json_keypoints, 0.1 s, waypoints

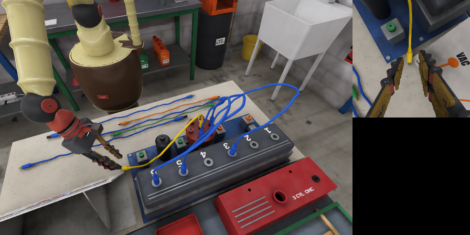R 653 213 84, 4 42 -91, 100 -8 1, 30. Base. Camera 949 444 659, -65 -3 -76, -2 100 -2
{"arm": {"points": [647.3, 162.5, 193.4, 627.4, 214.7, 84.2, 677.6, 210.4, 84.6]}, "base": [0.0, 0.0, 0.000]}

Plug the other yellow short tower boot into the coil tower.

{"arm": {"points": [646.5, 164.7, 188.6, 632.1, 216.9, 79.7, 671.4, 213.7, 80.1]}, "base": [0.6, -0.1, 0.000]}
